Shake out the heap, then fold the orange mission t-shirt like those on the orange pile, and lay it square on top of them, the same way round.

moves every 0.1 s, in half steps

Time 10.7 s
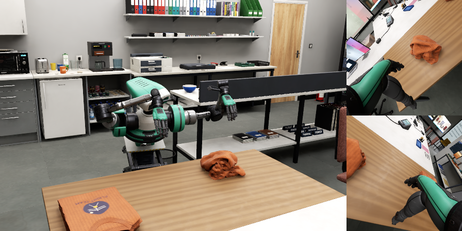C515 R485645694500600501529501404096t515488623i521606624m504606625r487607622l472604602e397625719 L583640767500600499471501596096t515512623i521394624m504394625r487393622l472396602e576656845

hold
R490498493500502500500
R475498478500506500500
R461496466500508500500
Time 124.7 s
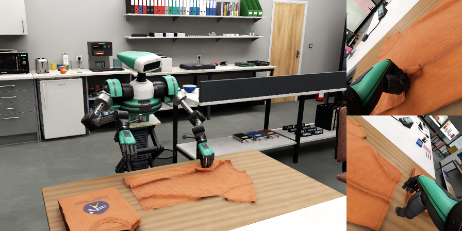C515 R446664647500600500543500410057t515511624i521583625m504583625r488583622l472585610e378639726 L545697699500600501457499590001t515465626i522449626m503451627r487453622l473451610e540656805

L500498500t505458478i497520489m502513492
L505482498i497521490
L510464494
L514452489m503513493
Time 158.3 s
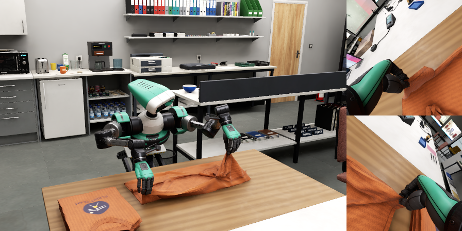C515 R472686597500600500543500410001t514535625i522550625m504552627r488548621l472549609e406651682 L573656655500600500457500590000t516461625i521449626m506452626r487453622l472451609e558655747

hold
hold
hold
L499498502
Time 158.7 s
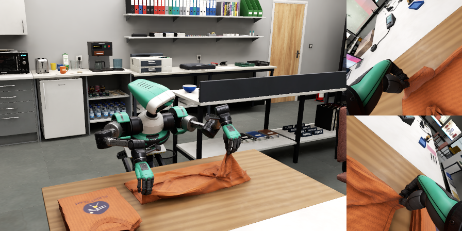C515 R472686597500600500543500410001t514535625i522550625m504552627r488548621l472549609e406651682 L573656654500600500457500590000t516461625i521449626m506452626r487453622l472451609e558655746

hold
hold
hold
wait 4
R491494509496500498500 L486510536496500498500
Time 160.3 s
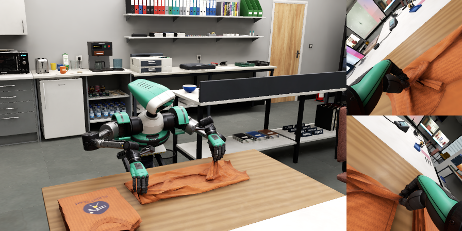C515 R466691606505599488543486411001t514535625i522550626m504552627r488548621l472549609e386656686 L558680685506599487457514589000t516461625i521449626m506452626r487453622l472451609e573686776

R492526520493500496500m501486492 L469562560495500497500
R494520515 L478544543496502500500
R495514509 L487528525
L495512511500500500500
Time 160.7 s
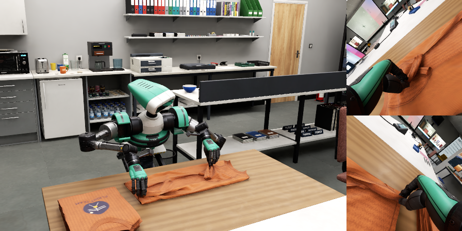C515 R465695609507598484542483411001t515535625i522550626m506552627r488548621l472549609e381658688 L553690694507598484458518589000t516461625i521449626m506452626r487453622l472451609e575691788

R499504502
hold
hold
hold
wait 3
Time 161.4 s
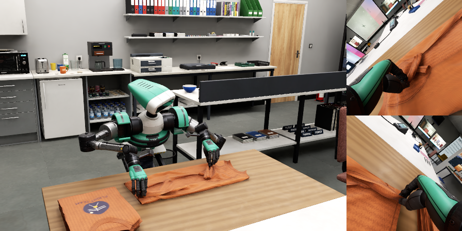C515 R465695609507599485543483411001t515535625i522550626m506552627r488548621l472549609e381658688 L553690694508598484457518589000t516461625i521449626m506452626r487453622l472451609e575691788

R496500503489500495500 L500502504
R494504504482500491500 L499506506
R492506507477500488500 L498508508
R495504506477500488500 L496508507
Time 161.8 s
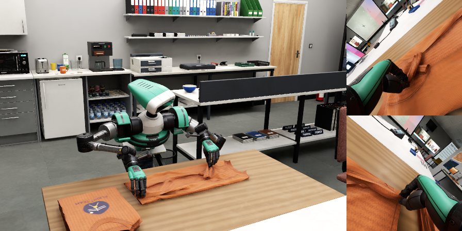C515 R464696609512596475541472413001t515535625i522550626m506552627r488548621l472549609e377660690 L553691695508598484457518589000t516461625i521449626m506452626r487453622l472451609e575691789

R495504506477500488500 L496508507
R495506506479500489500 L496508507
R495506506479500489500e476508517 L498510508
R495506506478500491500 L498508508
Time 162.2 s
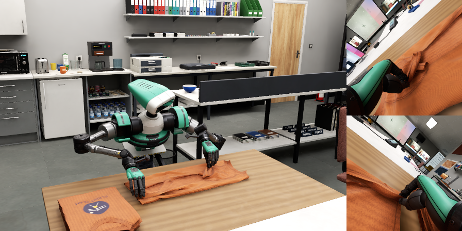C515 R463697610519590460539456419001t515535625i522550626m506552627r488548621l472549609e371662694 L553693697508598484457518589000t516461625i521449626m506452626r487453622l472451609e575692791

L499504506
R499502502495500497500
hold
hold
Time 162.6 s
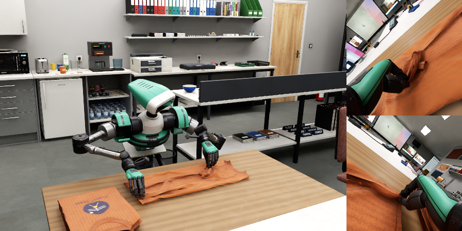C515 R463697610522586455537450422001t515536625i522550626m506553627r488548621l472549609e370663695 L553694697508598484457518589000t516461625i521449626m506452626r487453622l472451609e575692792

hold
Rt505539480m499486492 Lt504462480i498521490m499511493
Rt503528488i498489495m499493495r499505501l499505501 Lt502475488i499511495m499503496r499494500l499494501
Rt501506497i499506500m498507499r500511501l499515501 Lt500499497i500492500m498488499r499483502l499484501
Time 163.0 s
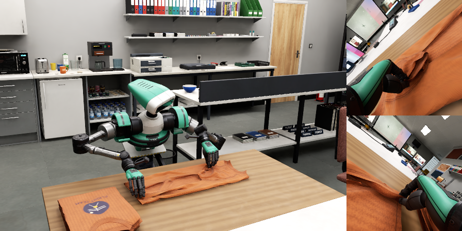C515 R463697610522587455537450422001t515536625i523552626m505554627r487551622l471552610e370663695 L552694697508598484457518589000t516460625i522447626m505450625r487449622l471447610e575692792

Rt500491499i499515500m498515500r499521502l500517500 Lt499515500i500483500m499482501r500482500l500477500
Rt500488500i499516499m499513499r501515499 Lt499519500i499482499m499485500r501489499l501484499
Rt500487501i499513499l501506499 Li500488499m500487500r501492498
Rt500495500i499505500m500502499l501504499 Lt500505500i500496500m500494500r500494500
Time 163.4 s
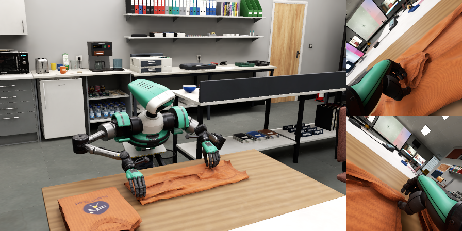C515 R463697610522587455537450422028t515526624i521568625m504568625r488568621l472567609e370663695 L552694697508598484457518589031t515477624i521430625m504431625r487432621l472428609e575692792

Rt500499500i499500500 Lm500497500r500496500
R498498504502500501500t500501500
R490496520507500504500i500499500 L498494504
R483494534514500507500 L497488505
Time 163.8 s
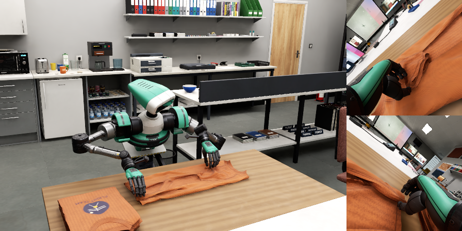C515 R462697613520588458538453420027t515526624i521568625m504568625r488568621l473569609e369663695 L552693698508598484457517589032t515476624i521430626m504430625r487430622l472428609e575692792

R480492544518500509500 L496482507
R481486542520500510500 L496478507
R484468532521500511500 L497466505504500502500
R489446521524500510500 L498452504507500504500
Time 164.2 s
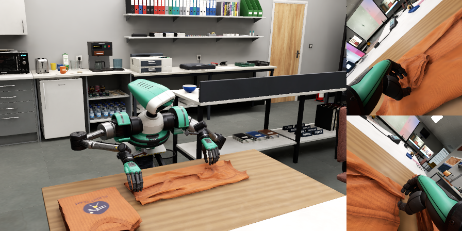C515 R458693620514594470541467415027t515526624i521567625m504568625r488568621l473569609e366660697 L552688699507599486457516589032t515476624i521430626m504430625r487430622l472428609e575691790

R494434517526500511500 L499444502507500504500
R494434515527500514500 L499442502507500504500
R494434515525498513500e527466482 L499442502507500504500e508458463
R494440515523498512500 L499448502507500504500e512450472
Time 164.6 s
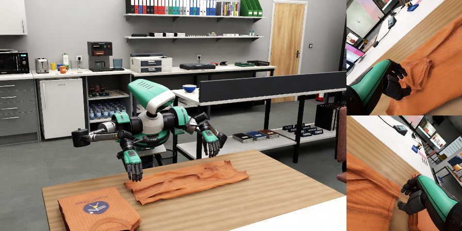C515 R456680624506599487543486411027t515526624i521567625m504568625r488568621l473570609e370654694 L551677699504599491457510590032t515476624i521430626m504430625r487430622l472428609e576685782

R495460511514500507500 L499466502e509464487
hold
R500498500
hold
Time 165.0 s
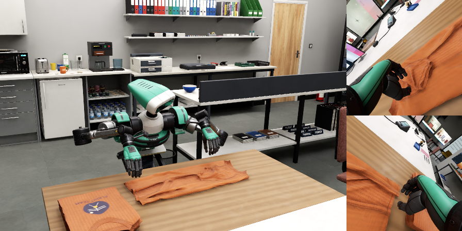C515 R456677625504600492543491410027t515526624i521567625m504568625r488568621l473570609e372652693 L551674700504600492457509590032t515476624i521430626m504430625r487430622l472428609e577681780

hold
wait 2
L501500498
hold
hold
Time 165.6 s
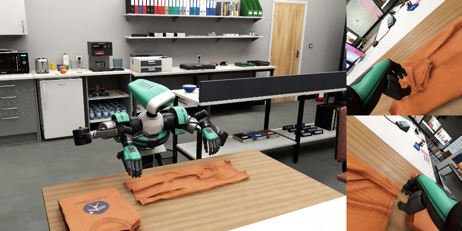C515 R456677625504600492543491410027t515526624i521567625m504568625r488568621l473570609e372652693 L551674699504600492457509590032t515476624i521430626m504430625r487430622l472428609e577681780

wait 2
B504497500
B510493500
B518487500
B523483500
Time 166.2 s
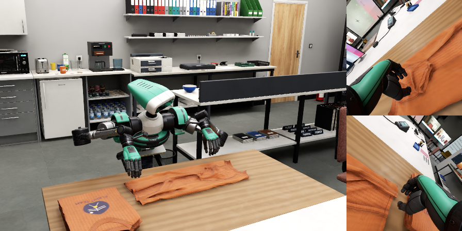C515 R455676621503600491543491410027t515526624i521567625m504568625r488568621l473570609e371652689 L551674695504600491457509590032t515476624i521430626m504430625r487430622l472428609e576681776

B528479500
L500500500 B532477500
B534476500
B535475500
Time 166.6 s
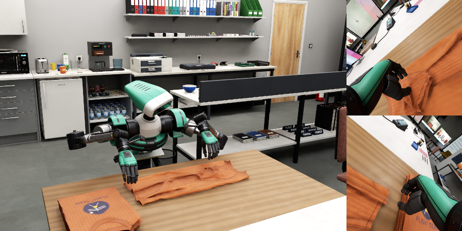C515 R452676606504600492543491410027t515526624i521567625m504568625r488568621l473570609e369652674 L548674680504600492457509590032t515476624i521430626m504430625r487430622l472428609e574681761

B533476500
B531478500
B526481500
B521484500
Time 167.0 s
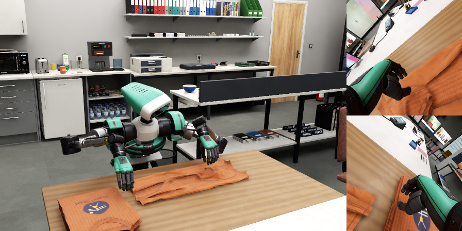C515 R450677590504600492543491410027t515526624i521567625m504568625r488568621l473570609e366652659 L545674664504600492457509590032t515476624i521430626m504430625r487430622l472428609e571681746

B515489501
B508494500
R502496505500500500500 L500498504500500500500
hold
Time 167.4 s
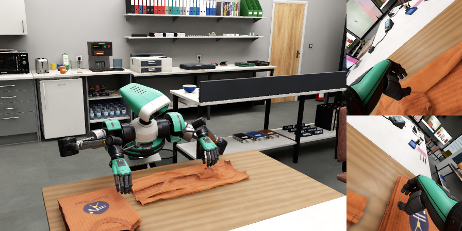C515 R449677585504600492543491410027t515526624i521567625m504568625r488568621l473570609e365652653 L544674659504600492457509590032t515476624i521430626m504430625r487430622l472428609e570681741

hold
hold
R499502497 L501500498
hold
